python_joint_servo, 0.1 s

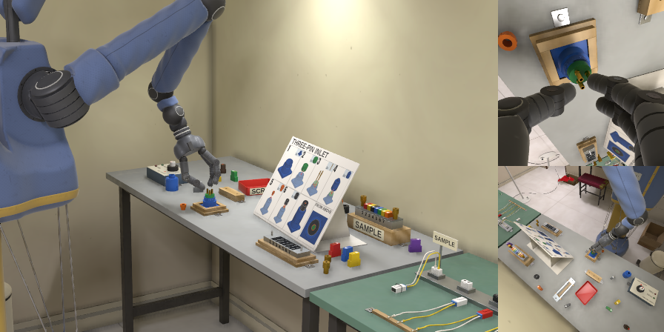R joints 120 5 -137 117 -68 4 -145, 676 -133 101, 19 -44 -88, 87 -34 36, 18, tips 0 -18 176, 15 17 178, -15 30 178. Torso joints 649. Camera -1012 -2245 859, 65 72 -25, 75 -66 1
arm.servo_j([2.100, 0.094, -2.386, 2.050, -1.182, 0.065, -2.530])
arm.gripper.move(0.018)
arm.move_thumb(0.000, -0.018, 0.176)
arm.move_index(0.015, 0.017, 0.178)
arm.move_middle(-0.015, 0.030, 0.178)
torso.move(0.649)

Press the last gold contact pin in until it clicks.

arm.servo_j([2.116, 0.088, -2.391, 2.114, -1.176, -0.010, -2.561])
arm.move_index(0.015, 0.016, 0.178)
